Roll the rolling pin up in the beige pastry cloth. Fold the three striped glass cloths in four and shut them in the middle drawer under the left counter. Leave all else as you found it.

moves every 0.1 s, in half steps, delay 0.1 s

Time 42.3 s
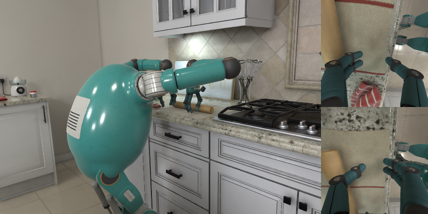C512 R540574602500600500423500437040t500471646i512528647m488528647e570517534 L505574645500600500424500436052t500534645i512465646m488465646e452516700

R497524499 L497526499500498500500i500504500m500505500
R500518500 L498520501t500490498i500508499m500508499
R500514500 L500514500500498500500t500499500i500502500m500502500
L499508498
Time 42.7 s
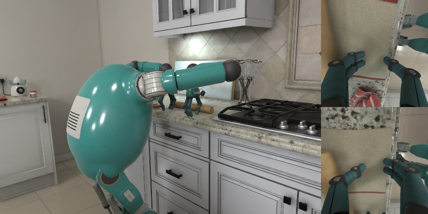C512 R540579602500600500423500437040t500471646i512528647m488528647e571520534 L504579645500600500424500435042t500530646i512470647m488471647e453519700

L500504500
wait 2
L500504500m500498500
L500506500
hold
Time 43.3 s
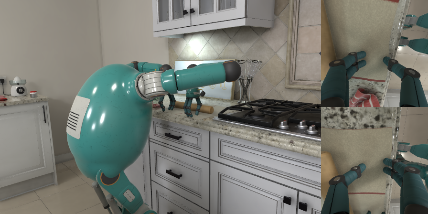C512 R540580602500600500423500437040t500471646i512528646m488528647e571520535 L504581645500600500425500434038t500528645i512473646m488473646e453519700

hold
R501504502t500506500i500495500m500495500 L504506503t500496500i500504500m500504500
R504504503 L505506504
R506504503 L506506506t500495500i500504500
R506504503t500506499i500496500m500495500 L505506504t500496500i500504500m500504500
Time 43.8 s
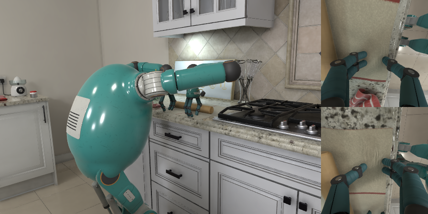C512 R540580602500600500423500437032t500475646i512524646m488524646e571520535 L505581645500600500425500434033t500526645i512476646m488476646e453520700

R505504504t500506499i500496500m500495500 L505504504t500496501i500504501m500504501
R505504504t500506500i500496500 L505504504t500496501i500504501
R506504503t500505500i500496500m500496500 L507506505t500496500i500504500m500504500
R506504503t500504500i500496500m500496500 L507506505t500494500i500505500m500505500
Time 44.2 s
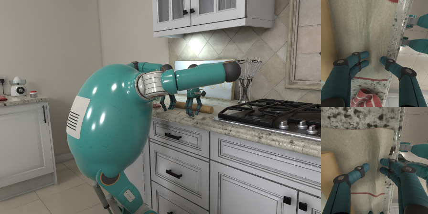C512 R541580603500600500423500437022t500481645i512520646m488519646e571521535 L506581646500600500425500434024t500522646i512480647m488480647e453520700

R506504503t500505500m500496500 L505506504t500494500i500505500m500505500
R506504503t500505500i500496500m500496500 L505506504m500504500
R506504503t500504500m500496500 L506506506t500494500i500505500m500505500
R506504503t500505500i500497500m500496500 L506506506t500494500i500505500m500505500
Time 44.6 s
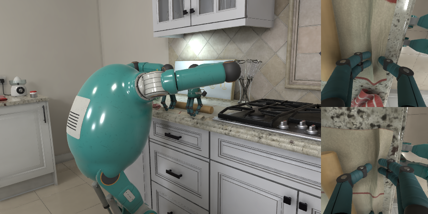C512 R542580604500600501423500437012t500486645i512516646m488515646e571521535 L507581647500600500425500434015t500517646i512485646m488485646e453520700

Rt500504500i500497500m500496500 L505506504t500494499i500505500
R505504502t500504501i500497501m500496501 L505506504t500495500i500505500m500505500
Rt500504500m500496500 Lt500495500i500505500m500505500
Rt500505500i500496500m500495500 Li500505500
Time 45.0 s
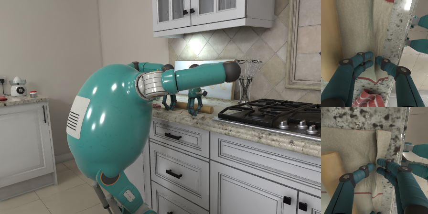C512 R543580605500600501423500437005t500491646i512513646m488512647e571521536 L508581648500600500425500434004t500511645i512489647m488490647e453520700

Rt500506500i500495500m500494500 L501506502t500501500i500506500m500505500
Rt500506500i500495500 Li500502499m500506499
Rt500500499i500495500m500494499
Ri500494500m500498499 Lm500506499
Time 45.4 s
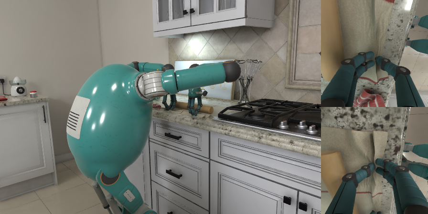C512 R543579605500600501423500437000t500493647i512510647m488510648e571521536 L508581648500600500425500434002t500512646i512491647m488494647e453520700

Ri500493500 Lt500494498i500506498m500504498
Ri500494499 Lt500484492i500514494m500512494
R503506501i500499499m500498499 Lt500475486i500520490m500519489
Rt500512495i500493496m500491496 Lt500474484i500521489m500520488
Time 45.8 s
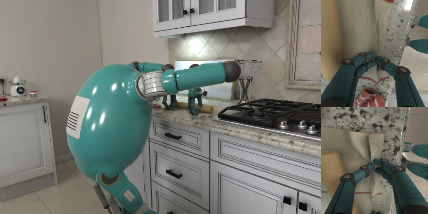C512 R543580604500600501423500437000t500490646i512505647m488508647e571521536 L508581648500600500425500434000t500511645i512492646m488495646e453520700

Rt500521489i500485492m500483492 Lt500476486m500519490
Rt500527484i500479489m500478489 Li500518491
Rt500526484
hold
hold
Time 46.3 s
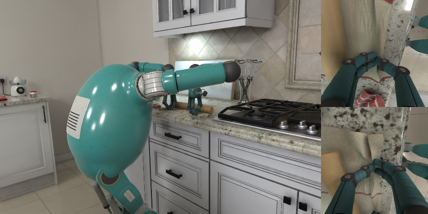C512 R543580605500600501423500437000t500493645i512504646m488505646e571521536 L508581648500600500425500434000t500508644i512496645m488497646e453520700

R504502498 L499502503
R504498500 L499500503
R508492503 L502494504
R511486503 L504488507
R514482506 L506484508500500500500
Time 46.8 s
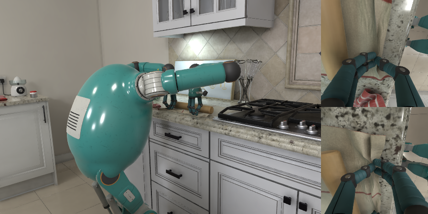C512 R544579605500600501423500437000t500493645i512504646m488505646e571521536 L509580648500600500425500434000t500507644i512496645m488497646e453520700

R515480508 L509478509
R515478510 L510476511e499484498
R515476510e497484506 L510478511e499484498
R516478509 L512478510e501488497
